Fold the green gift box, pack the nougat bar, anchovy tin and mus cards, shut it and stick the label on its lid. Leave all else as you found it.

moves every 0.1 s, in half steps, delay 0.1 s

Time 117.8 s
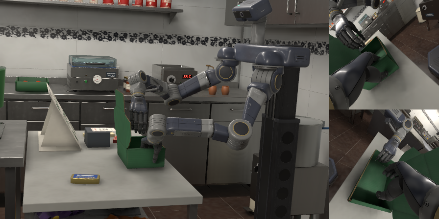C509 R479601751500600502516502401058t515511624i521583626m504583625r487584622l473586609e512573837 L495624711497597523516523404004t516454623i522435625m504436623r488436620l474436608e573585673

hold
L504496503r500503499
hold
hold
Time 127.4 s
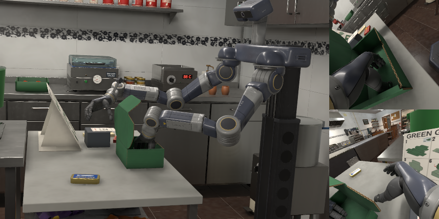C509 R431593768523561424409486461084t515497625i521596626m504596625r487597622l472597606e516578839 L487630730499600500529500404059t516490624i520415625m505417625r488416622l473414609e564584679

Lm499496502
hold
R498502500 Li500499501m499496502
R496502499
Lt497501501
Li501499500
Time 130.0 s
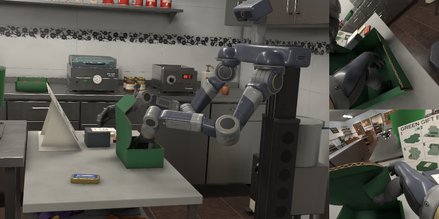C509 R446596753493557418400492503087t516494624i521596626m504596625r487597622l472597606e535598839 L487630730500600500529500404051t516484624i521417625m505418625r488416622l473414609e563583679

R523496576518486503500t500504501
R526500571530478502500t499502500
R543500561533488507500t498500500 L505500495
R574502546530512515500 L505456497
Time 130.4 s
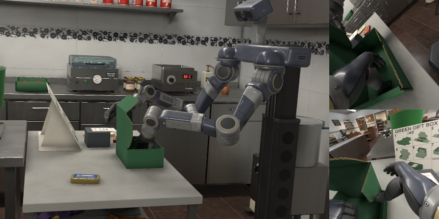C509 R452596770498567426401489493083t517499625i521596626m504596625r487597622l472597606e539598848 L487630730500600500529500404051t515484624i521417625m504418625r488416622l473414609e563583679

R599500529525526520500e603556477 L504410499t500503500i500501500
R609496516523526520500t500499500e610554454 L511386496i500499500
R603500501524520516500e603544437 L520392477513490506500
R591506483523514511500e590530427 L526406445538474514500
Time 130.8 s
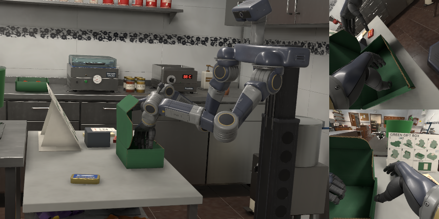C509 R470597778480579442403477503084t515498625i521596626m504596625r487597622l472597606e559608844 L488614730500600498529498404057t515489625i521417626m504417625r488416622l473414609e561578676

R574510463521510507500 L528418421552462516500
R555512444520506503500 L525420413554456514500e597548484
R535514430520502501500 L515424411551456508500
R512514423522500499500 L501428413546458501500
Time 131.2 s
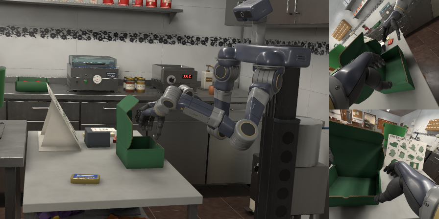C509 R486598771470585457405470507084t515497625i521596626m504596625r487597622l472597606e573612832 L493594716486594529550533420057t515489625i521417626m504417625r488416622l473414609e580586670

R488512419523496495500 L484438417541462496500
R466510418523492493500 L468452418536464491500
R458516427522490491500 L453470424532466487500
R457528447518490491500 L439486434531468482500e473476488
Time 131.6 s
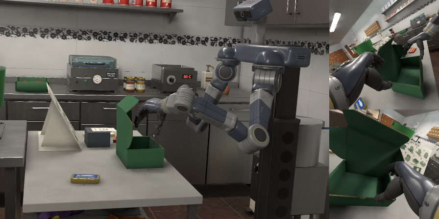C509 R484602754473592473404472500084t515497625i521596626m504596625r487597622l472597606e543604832 L489580698475582552571552452057t515489625i521417626m504417625r488416622l473414609e586588669

R464544472518486489500 L429504451529470480500e465474491
R475564492520482485500 L420522466530468476500e459478502
R488578498523478479500 L418538482529468470500e454482509
R501588490528474474500 L421550500529468466500e454486513
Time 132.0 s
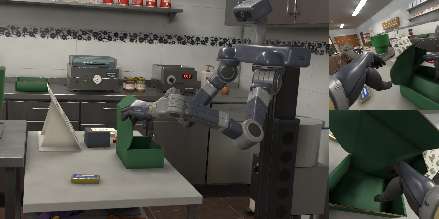C509 R476612746484598486402482487084t515497625i521596626m504596625r487597622l472597606e532598827 L474580686473572564586547484057t515489625i521417626m504417625r488416622l473414609e579583667

R506570487524478477500 L432554520530468464500
R505532493510488489500 L447552541528470460500
L469540544521478467500
R503498505 L490516527508488485500
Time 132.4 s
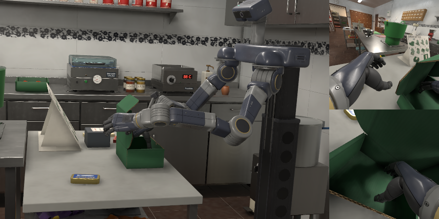C509 R477626745500600500404500471084t515497625i521596626m504596625r487597622l472597606e528595825 L458591689476562574597521513057t515489625i521417626m504417625r488416622l473414609e571581671

hold
L502498502500500500500
hold
hold
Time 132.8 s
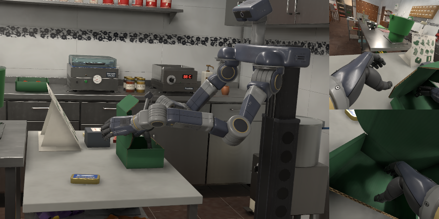C509 R477626745500600500404500471084t515497625i521596626m504596625r487597622l472597606e529595825 L457593692476561576597514519057t515489625i521417626m504417625r488416622l473414609e570581671

hold
hold
R503498505 L503498505
hold
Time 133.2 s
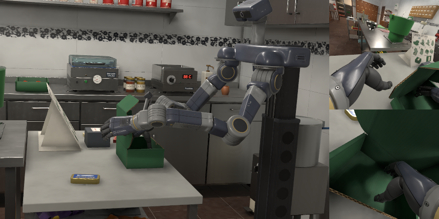C509 R477626745500600500404500471084t515497625i521596626m504596625r487597622l472597606e529595825 L457593692477561576597514519057t515489625i521417626m504417625r488416622l473414609e570581671

hold
hold
R502514500 Lt500509500i500492500m500491500r500492500l500492498
R500528500e502500500 L508498503t500514500i500487500m500487500r500487500l500489497
R500534500 L528498504
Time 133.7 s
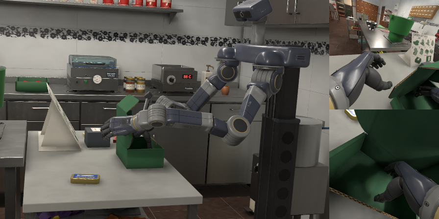C509 R477627745500600500404500471084t515497625i521596626m504596625r487597622l472597606e529596825 L457593692477561576597514519060t515491625i521415626m504415625r488415622l473413609e570581672

R502532502500500500500 L549500507500502500500l500495498
R506524503 L556502520499504504500
Rm500502501 L548506533499504508500
Rm500502501 L534508545499502508500t500504499e537532512
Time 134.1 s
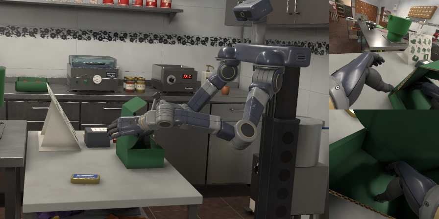C509 R477630745499600499404499471084t515497624i521596626m504595624r487597622l472597606e530596826 L467594695476561576597516518081t514500625i521404626m504404625r488403622l472403606e580589673

L523508552499498506500t501505499
L510506554502492502500
Rm500503502 L498506552504484499500t501504499
L485504548505476495500
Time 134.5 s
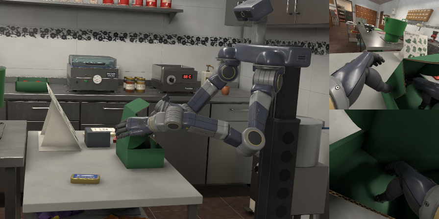C509 R476630745499600499404499471084t515497624i521596626m504595624r487597622l472597606e530596826 L471595704472560575596520520083t514502624i521404626m504404625r488403622l472402606e584593675

Rm500504502 L473500543507472493500t502502500
L462500537507470493500
Rt501501500 L453502529507468495500
Rm501505501 L441504517507466495500t503498501
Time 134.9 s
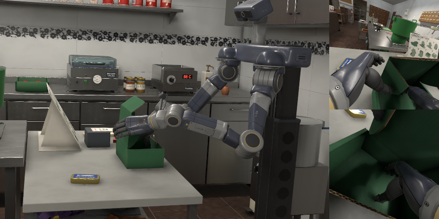C509 R476630745498600499404498471084t515497624i521596626m504595625r487597622l472597606e530596826 L464595713459558570590513542087t514506624i521404626m504404625r488403622l472402606e581596680

L439504503507468495500
L486500488503480496500t502496501e492504511
Rm500505501 L540498474t502496501e537516497
Rm500506501 L563496457494502497500t501496500
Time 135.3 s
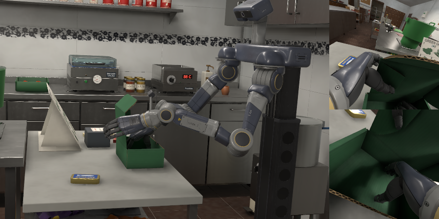C509 R476630745499600499404498471084t515497624i521596626m504595625r487597622l472597606e530596826 L456596714449557565582509557087t516506624i521404626m504404625r488403622l472402606e577596683

R506524503 L564496449486510496500t500496500
Rt500501500m500506501 L560496448479518491500t500497500
L557498458474522486500t499500500
L534498475481514489500
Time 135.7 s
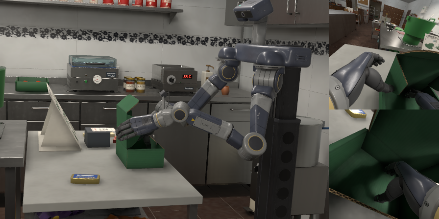C509 R477630745499600499404498471084t515497624i521596626m504596625r487597622l472597606e530596826 L471595704455564562586511551082t516501624i521404626m504404625r488403622l472402606e588598679

Rm500507501 L511500492
L500502500498502498500t499501500
Rt501501501
hold
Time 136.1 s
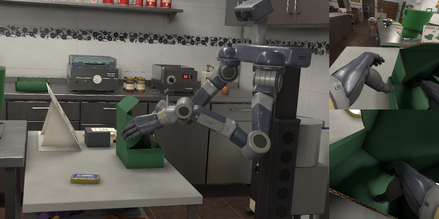C509 R477630745498600499404498471084t515497624i521596626m504595625r487597622l472597606e530596826 L476596700462571559589511544083t516502624i521404626m504404625r488403622l472402606e589595676

hold
R504480503m501508501 L491508480497480491500
R505436505502502498500 L482518459494462483500
R502394510502516510500m500499500e468470487 L481518455495456481500e472488496
